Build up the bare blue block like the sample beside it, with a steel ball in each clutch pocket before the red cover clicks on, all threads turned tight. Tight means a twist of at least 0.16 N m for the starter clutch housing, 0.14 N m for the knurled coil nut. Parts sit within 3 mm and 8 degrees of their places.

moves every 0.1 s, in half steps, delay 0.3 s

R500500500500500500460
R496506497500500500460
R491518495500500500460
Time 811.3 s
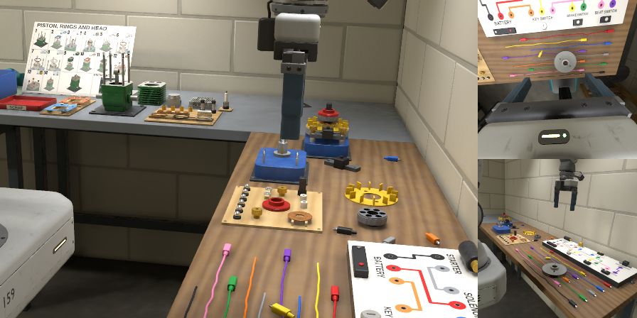C516 R519541432500600500488501401110e433446432

R485544492500500500460
R481572489500502500463
R478594488
R478600488
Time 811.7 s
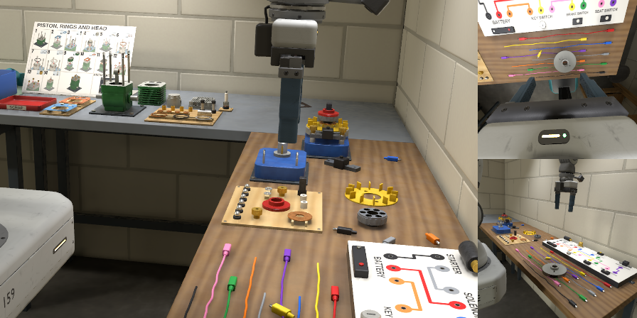C516 R517545431500600500488501401081e434446432

R476600488
R478600486
R478600486
R478600488
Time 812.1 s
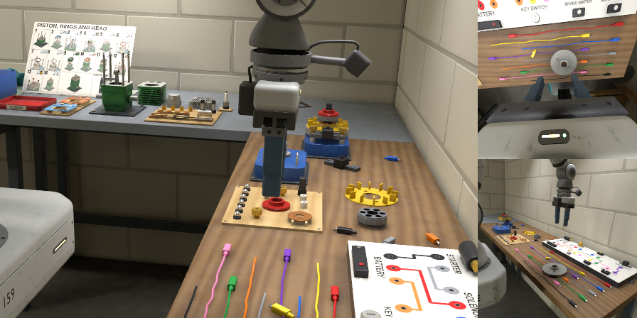C516 R513564428500600500487500401053e440448431

R478598488500502500500
R478598488
R481592489
R483578491
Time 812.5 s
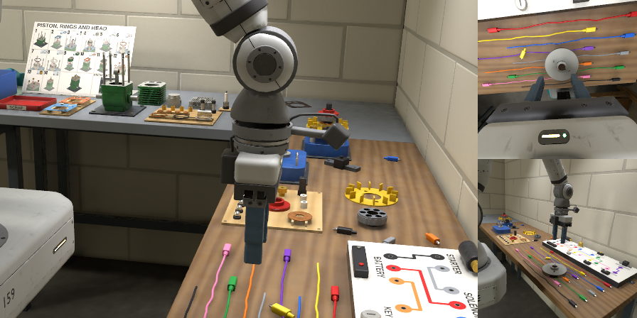C516 R509585426500600500486500401053e452453429

R487558494
R493542495
R496524497
R498510500
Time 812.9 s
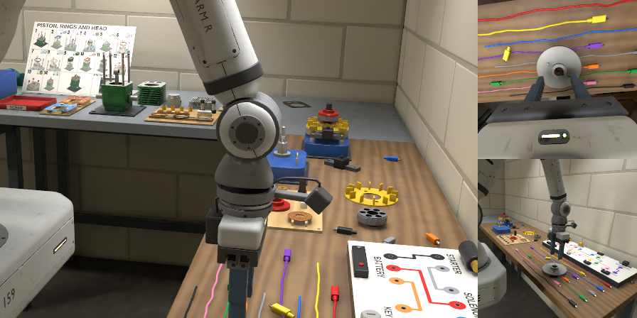C516 R505601424500600500486500401053e463459427

hold
hold
R500500500
hold
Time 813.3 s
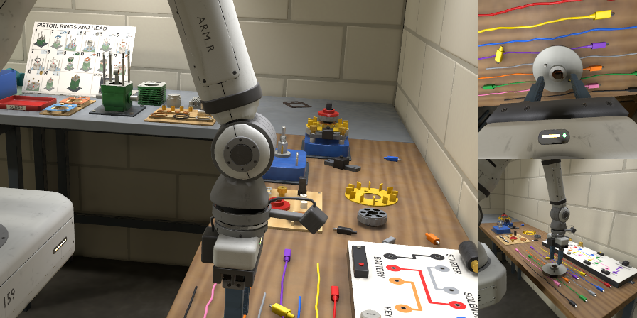C516 R505604423500600500486500401053e466461427

hold
R500504500
R500524500
R498546498
R498548498500498500500
R500534498
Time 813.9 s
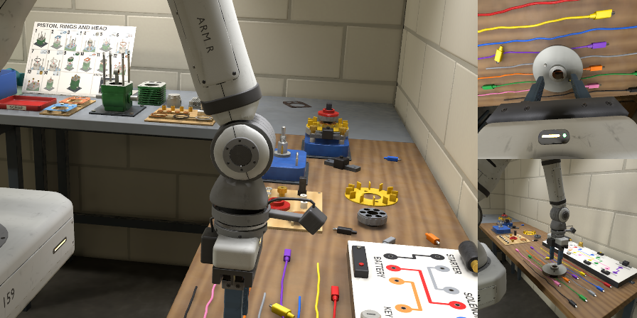C516 R505606423500600500486500401053e467462427

R500514500
hold
hold
R500500500500500500476
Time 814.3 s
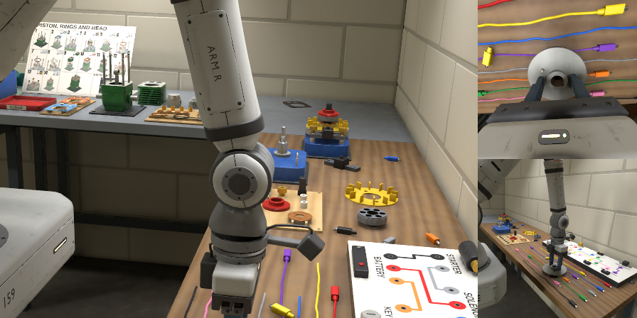C516 R505613423500600500487500401053e474467426

hold
hold
hold
hold
hold
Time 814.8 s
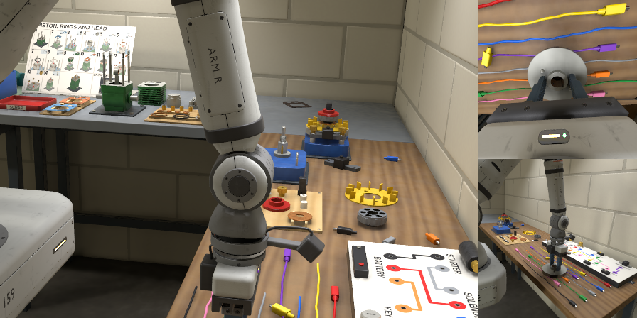C516 R505613423500600500487500401041e474467426

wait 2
R493476483500506500500
R486454461500512500500
R478440432500518500500
R471438413500524500500
R469442400500526500500
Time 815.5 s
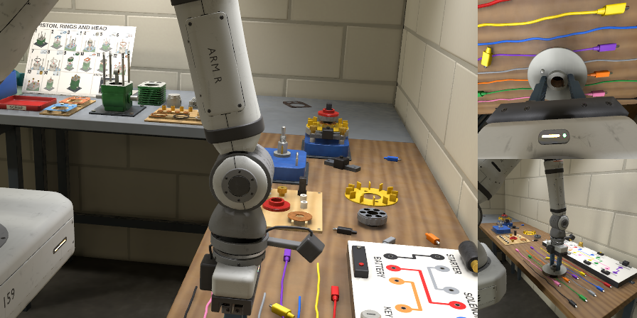C516 R504611421500600500484500401041e470464424

R467446398500526500500
R466450395498526500500
R466450395498526500500
R466452395498528500500
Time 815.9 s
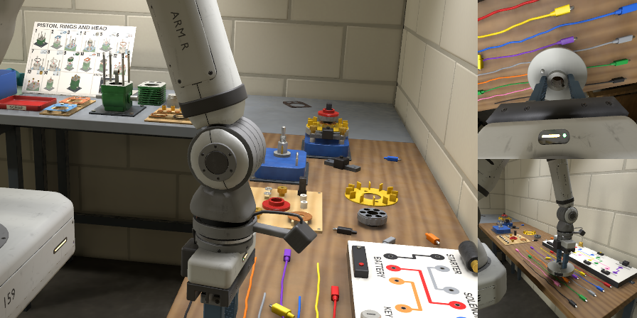C516 R499600404500600501469501405041e457457415

R468452396500528500500
R468454394500526500500
R468454394500526500500
R464454393498526500500
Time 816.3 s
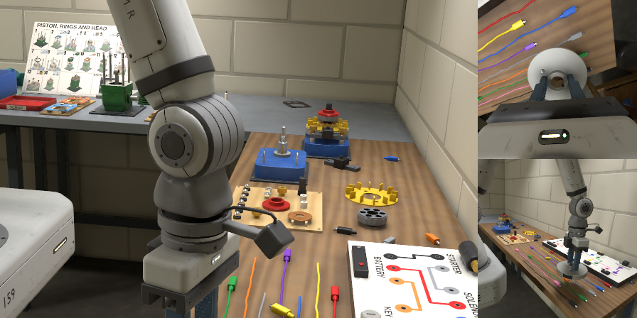C516 R492591383500600500451500413041e447454408

R466454394498528500500
R466456392498526500500
R466458392500526502500
R466458392500526502500
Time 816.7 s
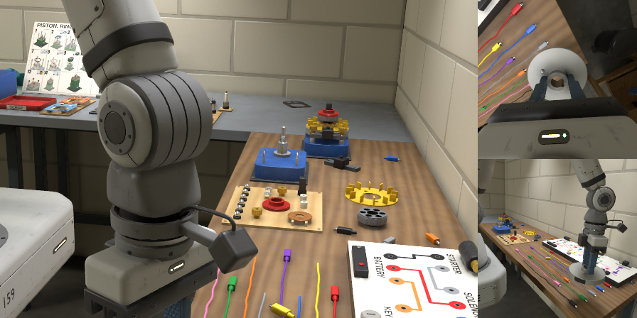C516 R485582362501600501437501423041e440453402

R466458394498528500500
R466460392498528500500
R466464394498526500500
R470470404500522500500
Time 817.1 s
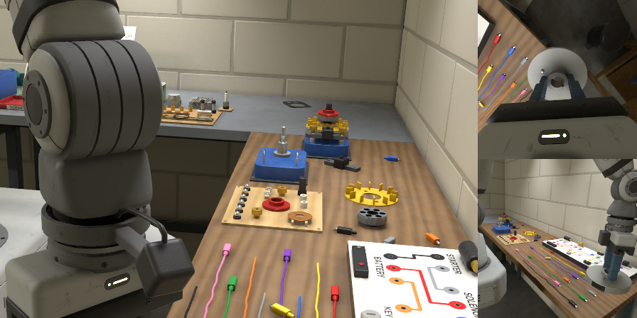C516 R479574341500600501423500436041e436454395

R476478421500518500500
R482488445498512500500
R488496462498506500500
R493498481
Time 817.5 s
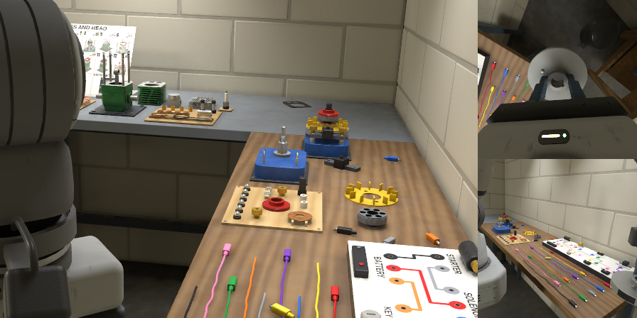C516 R472568321500600501414501450041e434458386

hold
hold
hold
hold
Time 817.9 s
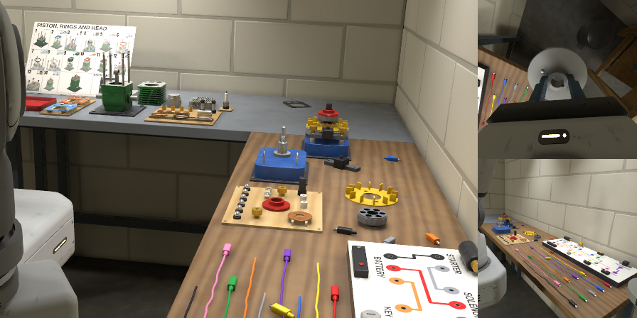C516 R470568314500600500412501453041e434459383

hold
B499500505
B498500513
B497500525
R500496502 B496500539
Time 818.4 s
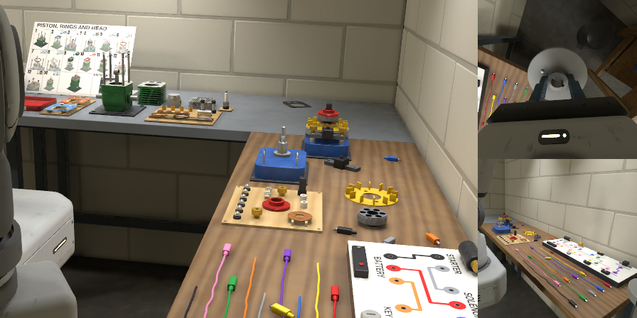C516 R470568314500600500412500453041e434459383

R502496502 B494500553
R502496502 B492500566
R502496502 B491501577
B491501588
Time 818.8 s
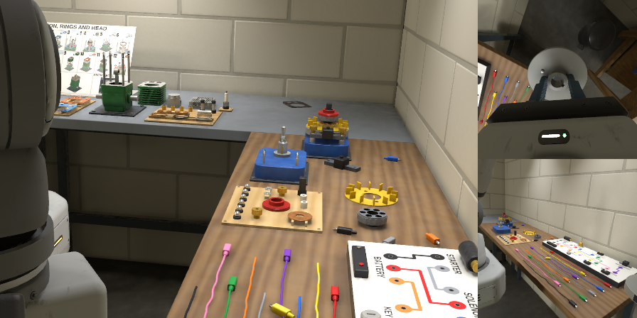C516 R476568319500600500415500448041e435459386

B490501600
B489501609
R500496500 B489502617
B489503625
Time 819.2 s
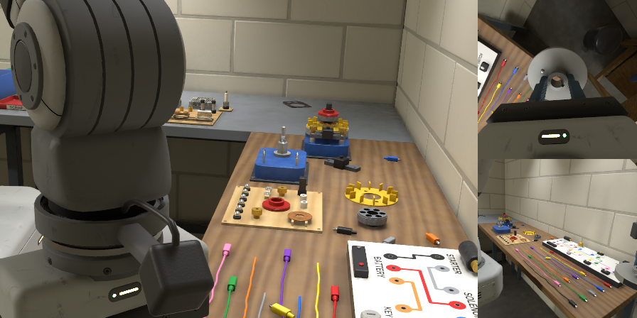C516 R489568332500600500424500436041e439459392

B487502632
R498496500 B488504633
B488505634
B489506636
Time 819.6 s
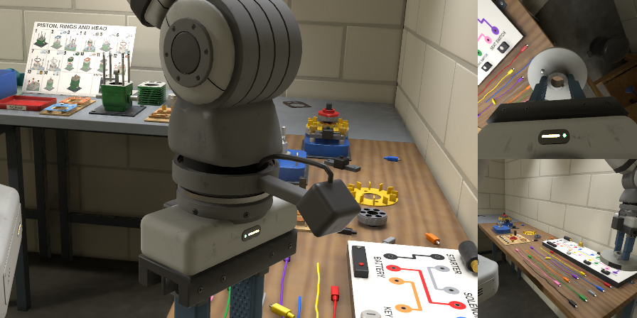C516 R505568354500600500439500421041e443459402

B489506637
B491509630
B492508623
B491507616
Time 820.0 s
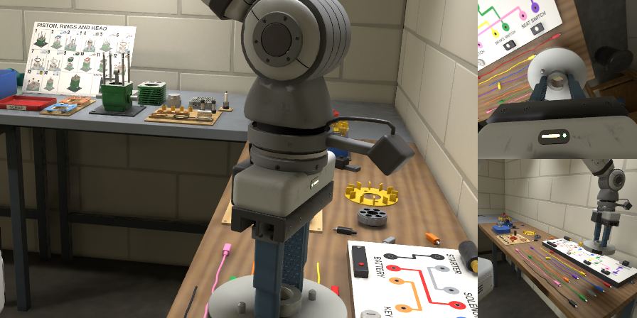C516 R516568381500600501459501409041e444459413

R497496491 B493511603
B494512586
B493511575
R500498490 B495513563
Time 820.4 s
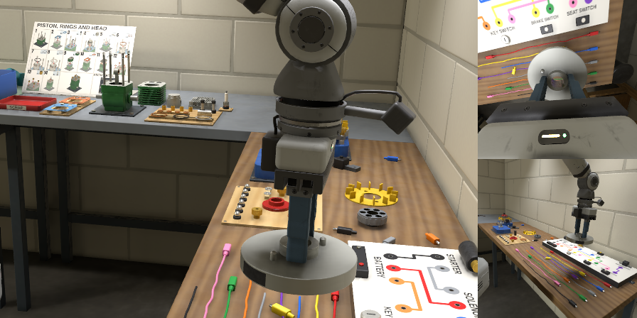C516 R521568410500600501480501402041e444459425

R500496500 B497514549
B497513536
R501496494
hold
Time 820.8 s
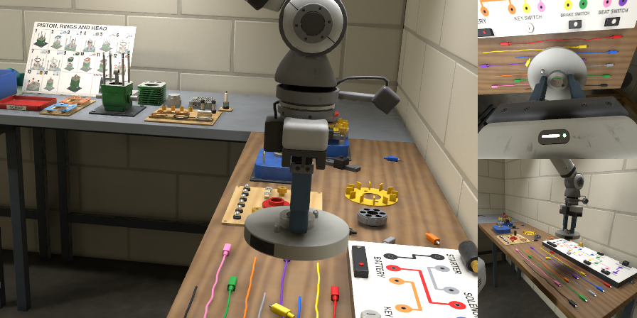C516 R522568426500600500493500400041e444459432

R498496498
hold
hold
hold
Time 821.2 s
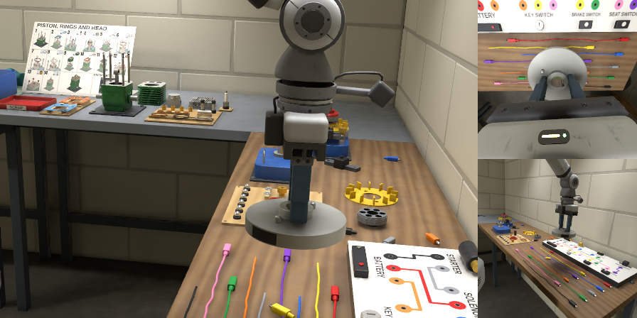C516 R522568430500600500496500400041e444459433

hold
hold
hold
hold
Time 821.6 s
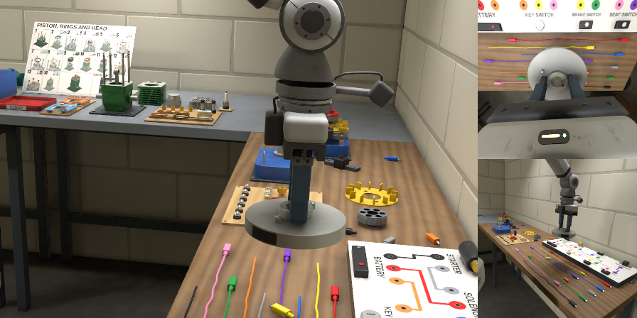C516 R522568430500600500496500400041e444459433

B501500501
B504500503
B508500506
B512500510
B517500513
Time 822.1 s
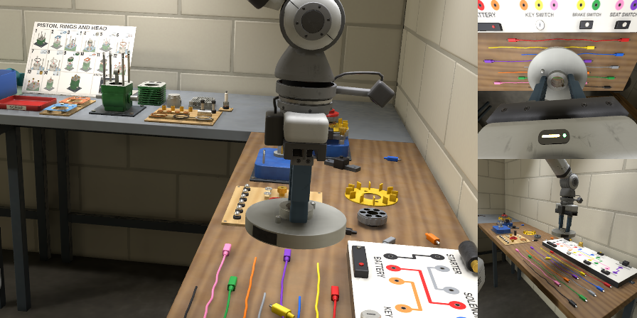C516 R522568430500600501496501400041e444459435

B523500516
B528500519
B533501522
R500496502 B537501525
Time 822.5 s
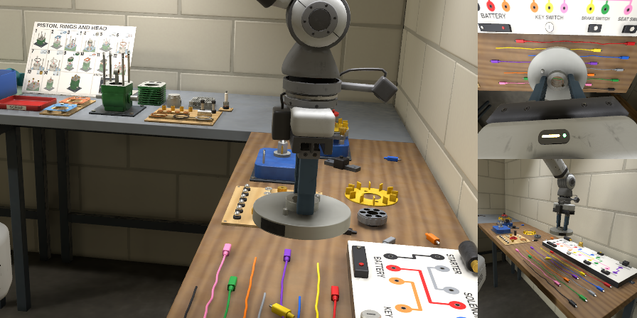C516 R526568440500600501499501400041e448459443

B541501528
B544501531
B548501535
R500496502 B550502538
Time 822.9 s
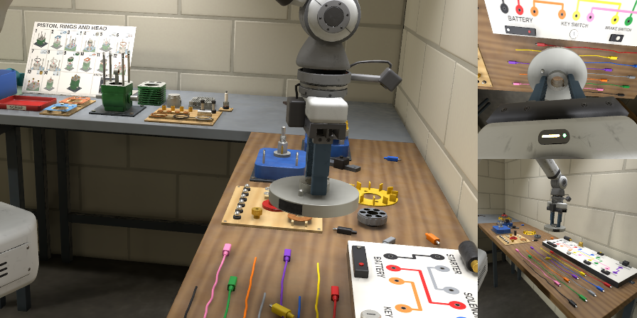C516 R532568461500600500506500400041e455459459

B553502541
B554503543
B556503542
B557504543
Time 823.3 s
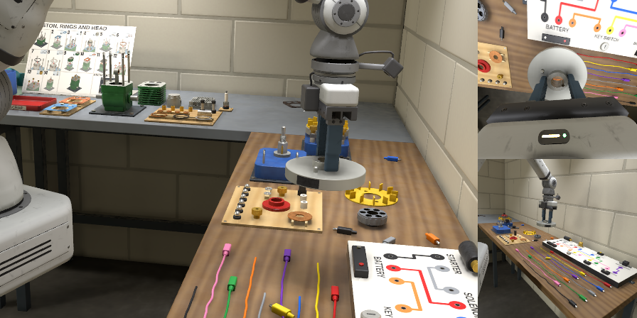C516 R539568491500600500515500401041e463459483

B558504542
B558505542
B558505541
B557505539
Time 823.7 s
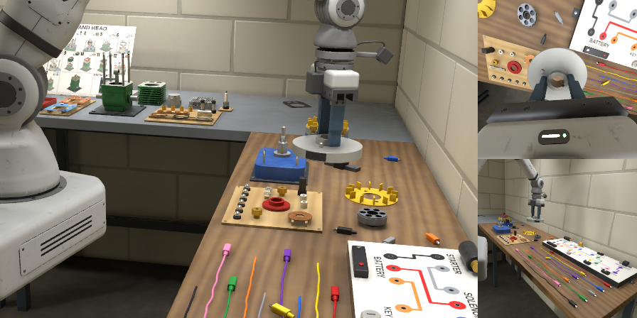C516 R544568528500600500527500404041e469459511

B555506537
B553506535
B551507533
B549507529
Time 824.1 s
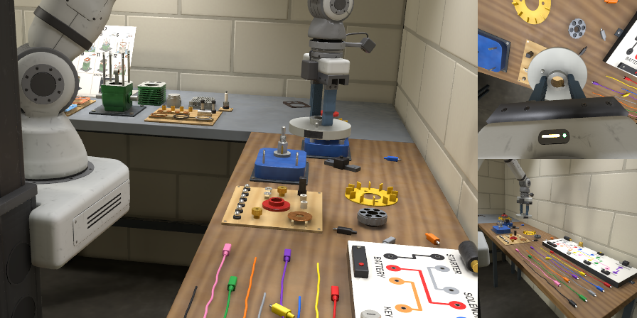C516 R544568566500600500538500408041e472459540

B546508527
B543508525
R498496498 B539509522
B535509519
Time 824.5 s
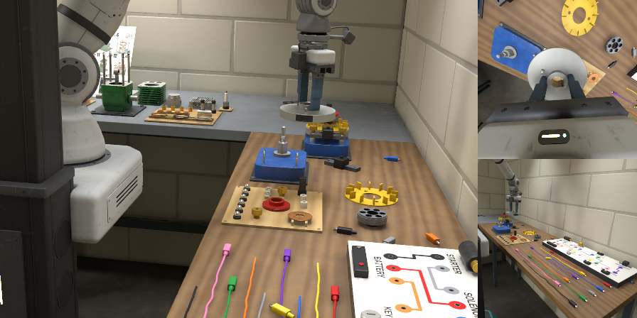C516 R541568600500600500548500412041e471459566

R500496498 B531509515
B527510510
B522510506
B518511502
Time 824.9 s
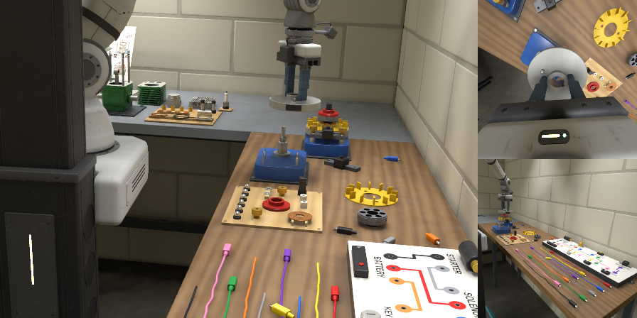C516 R535568625500600500555500416041e470459584

B513511499
B508511498
hold
hold
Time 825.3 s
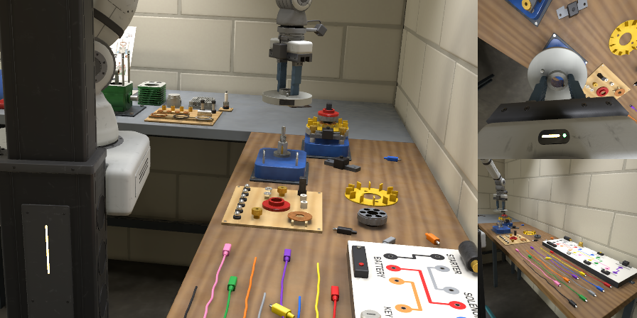C516 R533568638500600500558500419041e469459593

hold
hold
R499508494500502500500 B500500500
R496526485
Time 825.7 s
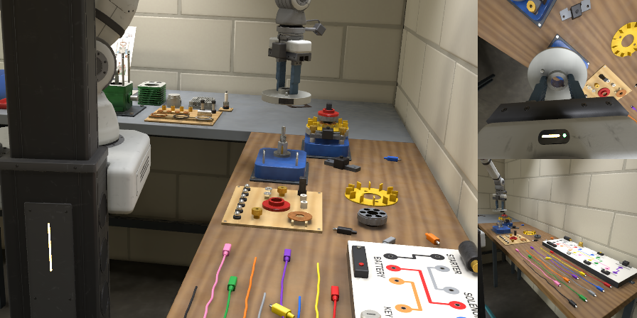C516 R533568638500600500558500419041e469459593

R494558475500504500500
R494582473500504500500
R497588481500504500500
R499574492500504500500
R498550498
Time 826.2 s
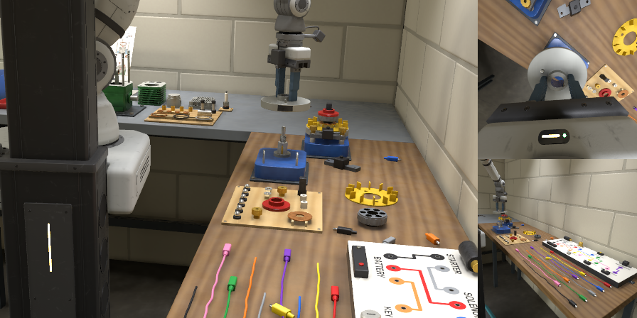C516 R532576635500600501556500417041e472462594

R498534500500502500500
R500514500
R500502500
hold
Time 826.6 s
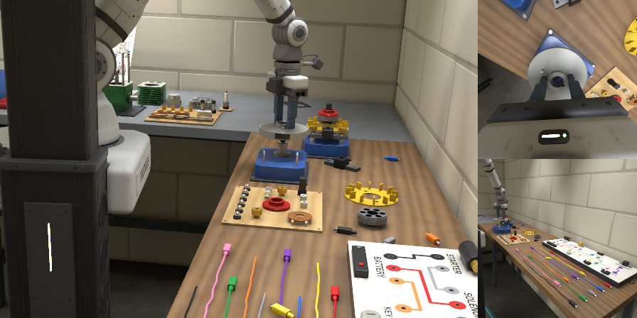C516 R532591634500600500555500416041e478467597

hold
hold
hold
R500498500
R500502500
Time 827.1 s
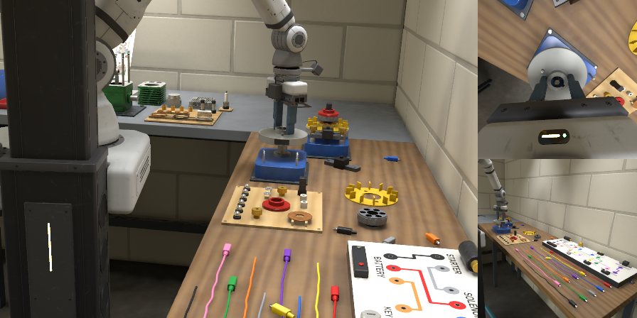C516 R532592634500600501554500416041e478467598

R500506500
R500508500
R500508500
R500508500
R500506500
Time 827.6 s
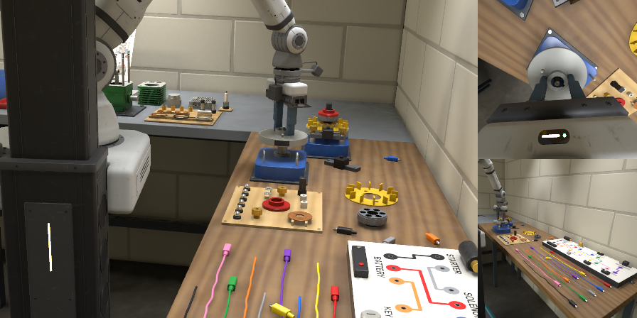C516 R532594634500600501554500416041e479468598

R498508500
R498508500
R498508500
R500508498
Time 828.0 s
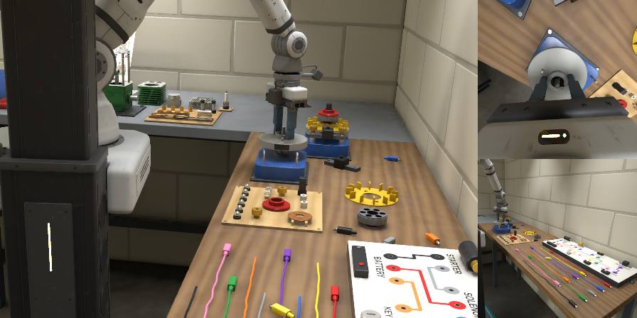C516 R532596634500600501554500416041e480469599

R500508498
R500508498
R500508500
R500508500
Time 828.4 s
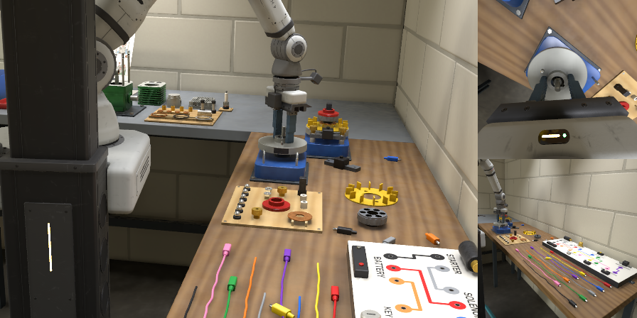C516 R532599634500600501554500416041e481470600

R500504500
hold
hold
R500496500
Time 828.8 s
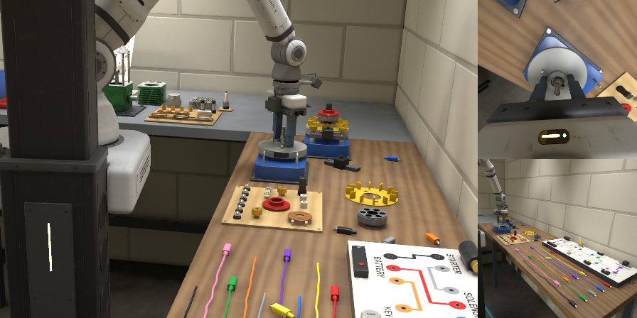C516 R532601634500600501554500416041e482471600

hold
hold
hold
R500500500500500500510
R500500500500500500508
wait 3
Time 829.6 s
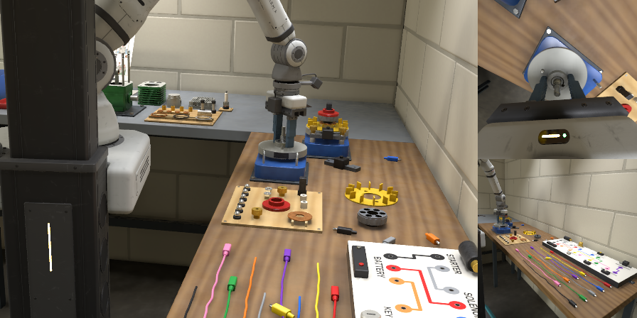C516 R532601634500600501554500416046e482471600

hold
R498468500500498500495
R500436498500494500500
R511406492500490500500
R529404480500488500500
